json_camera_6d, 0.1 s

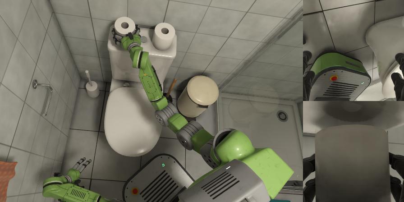R -137 -358 1082, -36 -70 61, -93 30 -21, 95, tips 18 -58 148, 18 53 147, -18 53 148, -18 -55 147. L -379 400 1163, 21 9 97, 25 -97 4, 126, tips 18 74 147, 18 -74 147, -18 -74 147, -18 74 147. Camera 1762, 12 -36 -93
{"right": {"position": [-0.137, -0.358, 1.082], "rotation": [0.035, 0.645, 0.764, -0.933, 0.296, -0.207], "gripper": 0.095, "thumb": [0.018, -0.058, 0.148], "index": [0.018, 0.053, 0.147], "middle": [-0.018, 0.053, 0.148], "ring": [-0.018, -0.055, 0.147]}, "left": {"position": [-0.379, 0.400, 1.163], "rotation": [-0.946, -0.236, 0.224, 0.251, -0.967, 0.039], "gripper": 0.126, "thumb": [0.018, 0.074, 0.147], "index": [0.018, -0.074, 0.147], "middle": [-0.018, -0.074, 0.147], "ring": [-0.018, 0.074, 0.147]}}

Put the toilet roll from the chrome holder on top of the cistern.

{"right": {"position": [-0.136, -0.363, 1.099], "rotation": [0.007, 0.657, 0.754, -0.939, 0.264, -0.221], "gripper": 0.080, "thumb": [0.018, -0.059, 0.148], "index": [0.018, 0.048, 0.148], "middle": [-0.018, 0.048, 0.148], "ring": [-0.018, -0.046, 0.148]}, "left": {"position": [-0.379, 0.400, 1.163], "rotation": [-0.945, -0.237, 0.224, 0.251, -0.967, 0.039], "gripper": 0.126, "thumb": [0.018, 0.074, 0.147], "index": [0.018, -0.074, 0.147], "middle": [-0.018, -0.074, 0.147], "ring": [-0.018, 0.074, 0.147]}}
